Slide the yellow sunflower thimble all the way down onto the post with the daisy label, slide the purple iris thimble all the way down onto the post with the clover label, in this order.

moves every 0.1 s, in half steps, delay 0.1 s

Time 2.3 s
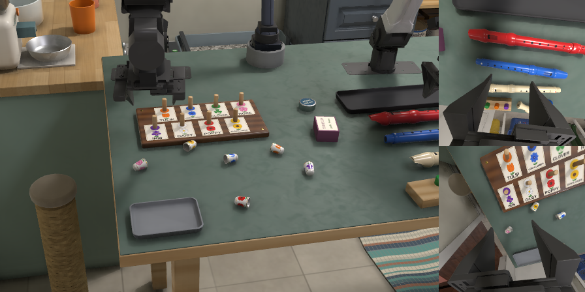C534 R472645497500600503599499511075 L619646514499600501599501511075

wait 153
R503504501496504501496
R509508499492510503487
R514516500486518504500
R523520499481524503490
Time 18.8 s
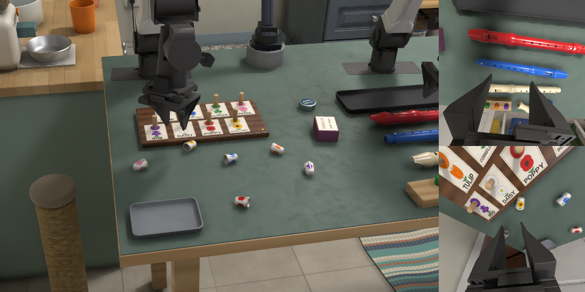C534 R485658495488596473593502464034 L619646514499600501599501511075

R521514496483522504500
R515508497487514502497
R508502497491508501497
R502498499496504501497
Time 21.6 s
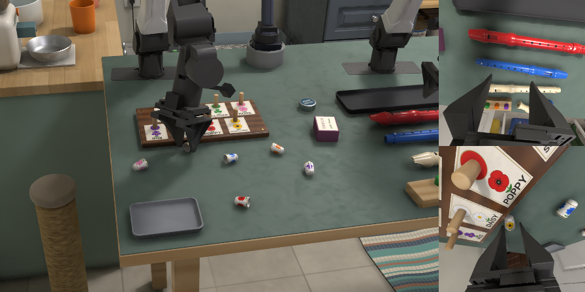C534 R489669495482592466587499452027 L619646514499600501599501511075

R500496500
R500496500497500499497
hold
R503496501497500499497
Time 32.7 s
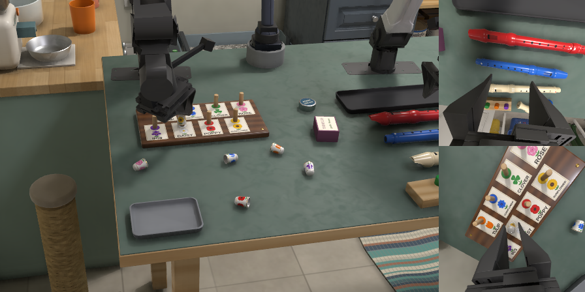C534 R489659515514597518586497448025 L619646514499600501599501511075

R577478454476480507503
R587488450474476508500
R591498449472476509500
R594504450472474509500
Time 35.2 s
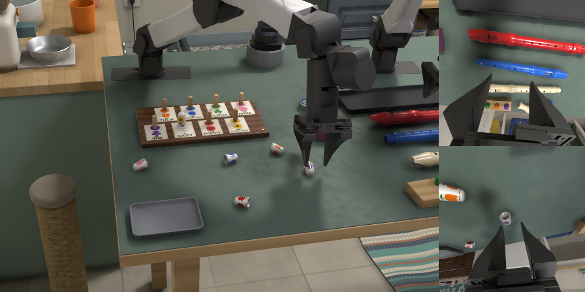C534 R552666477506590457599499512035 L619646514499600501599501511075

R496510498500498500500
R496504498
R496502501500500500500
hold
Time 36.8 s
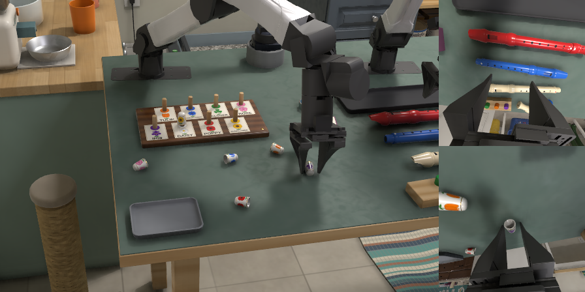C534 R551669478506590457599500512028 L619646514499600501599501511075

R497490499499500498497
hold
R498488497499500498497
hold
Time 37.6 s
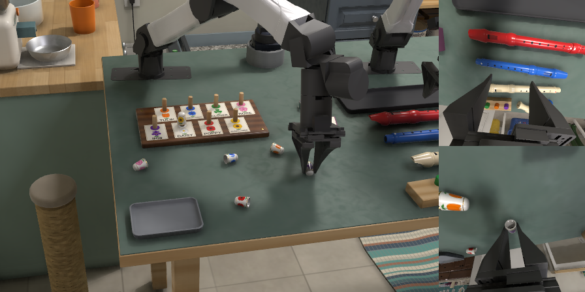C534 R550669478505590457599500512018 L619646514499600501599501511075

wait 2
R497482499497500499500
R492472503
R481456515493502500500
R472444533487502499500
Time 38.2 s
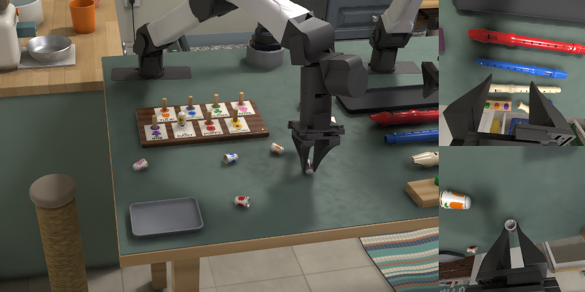C534 R549666479505589456599500512018 L619646514499600501599501511075

R452440551481504496500
R442446567475504495500
R433456580473504496500
R433466583474504498500
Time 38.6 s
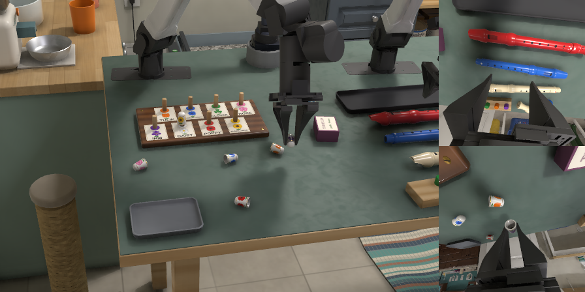C534 R538657491506582443600500510018 L619646514499600501599501511075

R429474585476506499500
R424478589476506499500
R422484588473506499500
R418488583472504497500
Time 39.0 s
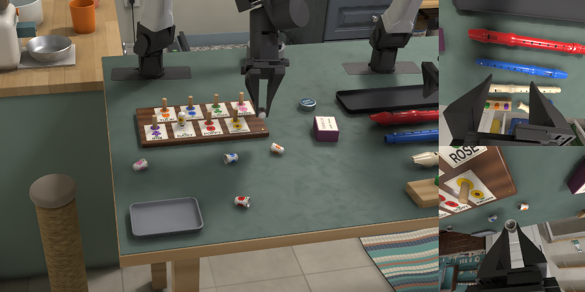C534 R524652509504571430600501506018 L619646514499600501599501511075

R419492580474504498500
R420496579478504500500
R431498570478504500500
R438500558481504500500
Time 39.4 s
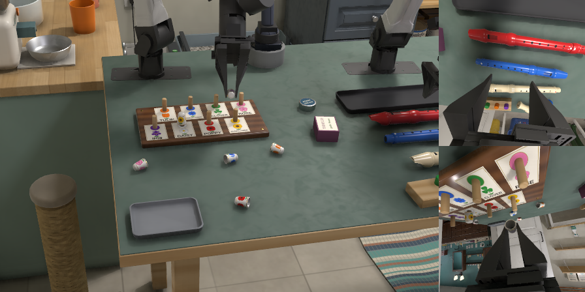C534 R509651524502560420600501504018 L619646514499600501599501511075

R454502540486502500500
R469504525491502501500
R484504513
R492502506
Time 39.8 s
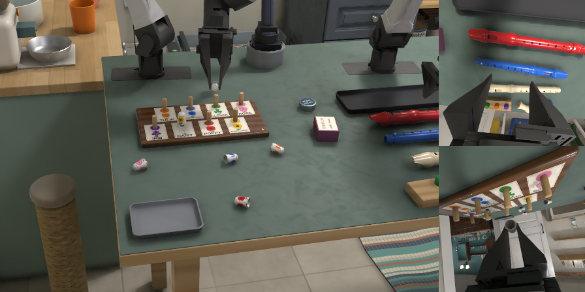C534 R503651530502554416600500502018 L619646514499600501599501511075

R495500503498500501500
hold
R494504502
R497508502
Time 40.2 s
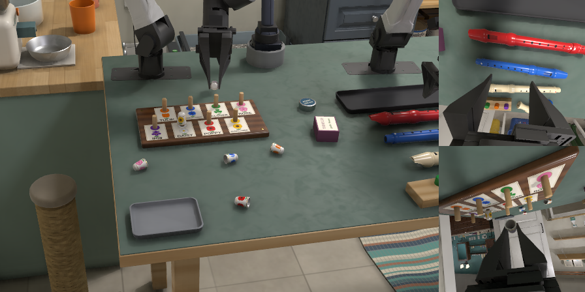C534 R503651530502554416600501502018 L619646514499600501599501511075

R501514502
R503520501
R501526502
R500526500
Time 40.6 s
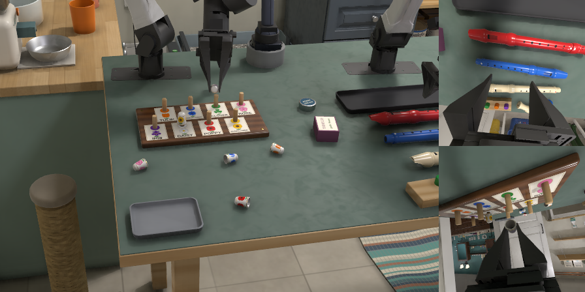C534 R504655531502554416600501503018 L619646514499600501599501511075

R502522499
R499516498
R499512498
hold
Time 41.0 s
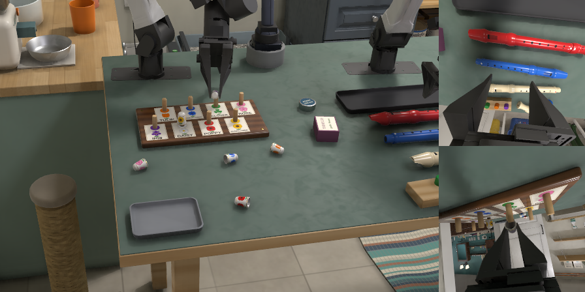C534 R504658531502554416600501503018 L619646514499600501599501511075

hold
R497504499
hold
R497504499498500501496
R499508506501498502509
R499510513504498502500
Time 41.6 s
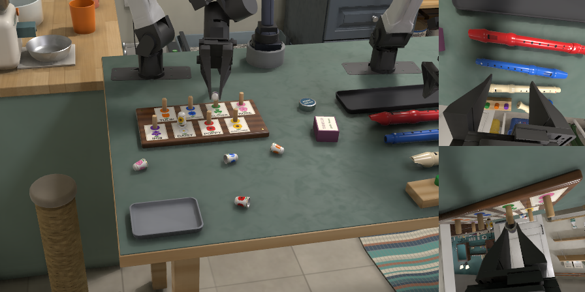C534 R504658531502554416600501503018 L619646514499600501599501511075

R502510518506498501500
R505506518504496499500
R506506520506496501500
R504508521506496501500
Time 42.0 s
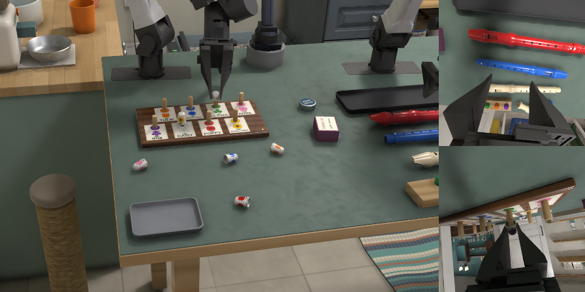C534 R505659534503556417600500504018 L619646514499600501599501511075

R502506518
R500506514
R498510516
R496514519505496504500
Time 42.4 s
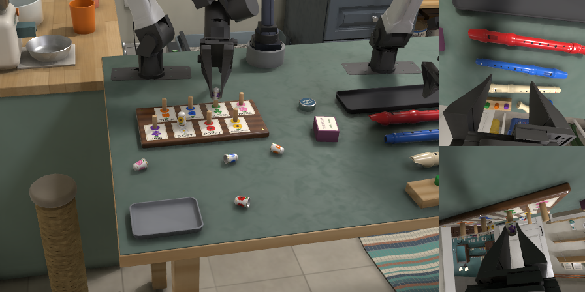C534 R505659535503555417600500504018 L619646514499600501599501511075

R496516519
R496516519
hold
R495518518
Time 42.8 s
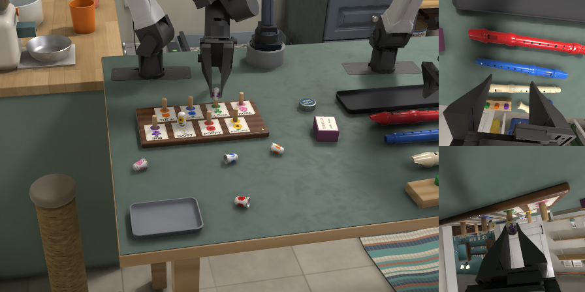C534 R505659535503554416600500503018 L619646514499600501599501511075

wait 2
R494516509507498503500
R494518502504500502500
R494526502505498504500
R496530505
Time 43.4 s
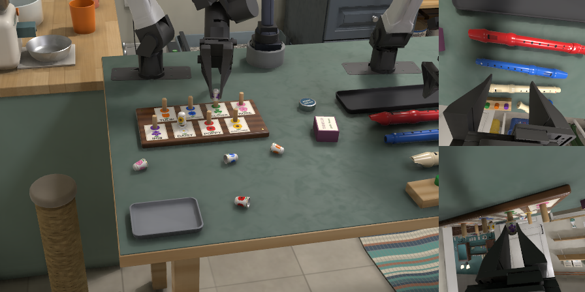C534 R504661535502554416600500503018 L619646514499600501599501511075

R494528506507498503500
R494524506
R494522506506498506500
hold
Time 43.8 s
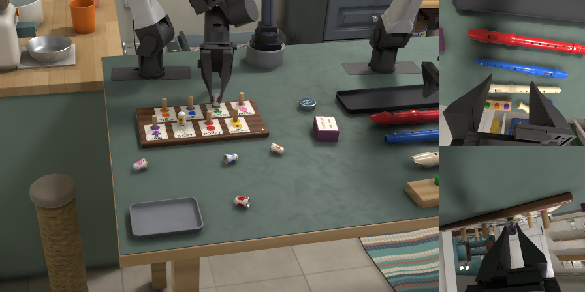C534 R505662535503554416600500503018 L619646514499600501599501511075

R492520510
hold
hold
R492520510508498504510
R492520510508498504507
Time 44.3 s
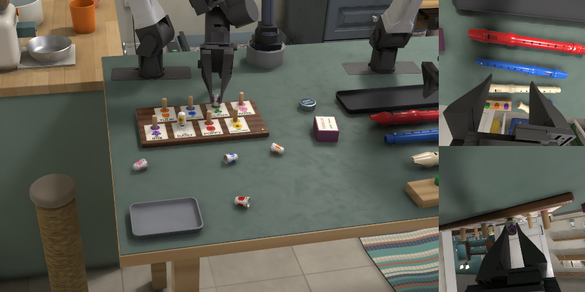C534 R505663534502554416600500503022 L619646514499600501599501511075

hold
hold
R493512507
R494496502501500502500
R498478497499502498500
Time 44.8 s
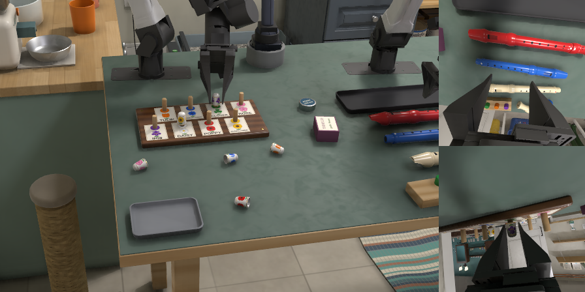C534 R505663535503555417600501504025 L619646514499600501599501511075

R503462498496502498500
R507448500495500496503
R504438507495500496500
R502432518497500495504
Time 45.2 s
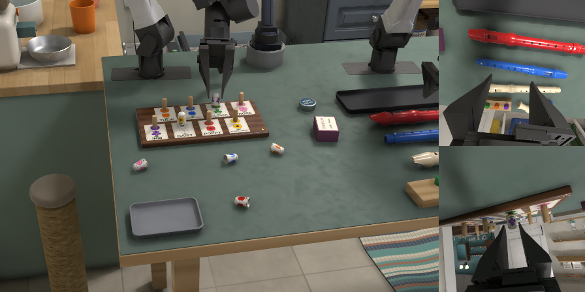C534 R505657535503554416600501503028 L619646514499600501599501511075

R501434523
R499438524
R498450518498502501500
R499464513497500502500
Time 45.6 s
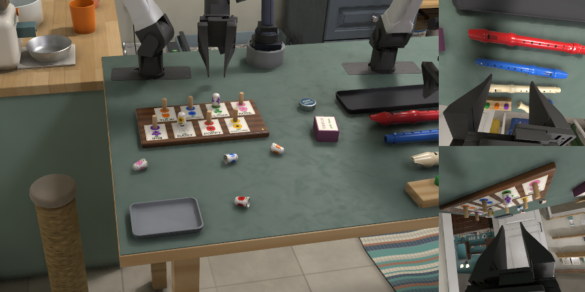C534 R505646540503554416600499503032 L619646514499600501599501511075

R501480504497500502500
R501490502498500501503
hold
hold
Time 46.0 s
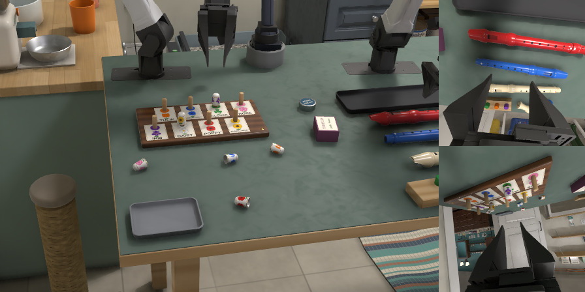C534 R504643541502554416600501503035 L619646514499600501599501511075

hold
hold
hold
hold
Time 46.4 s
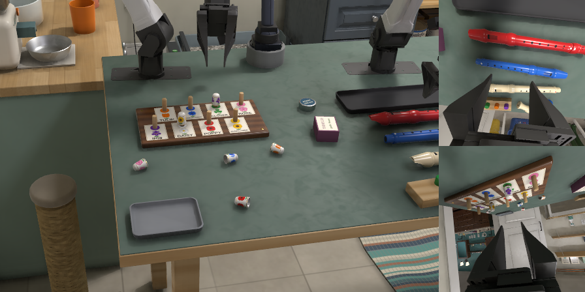C534 R504643541502554416600501503035 L619646514499600501599501511075

hold
hold
hold
hold
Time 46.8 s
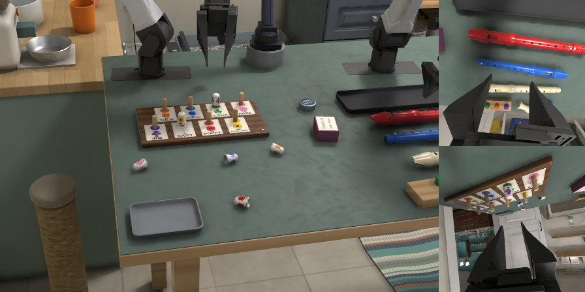C534 R504643541502554416600501503035 L619646514499600501599501511075

done
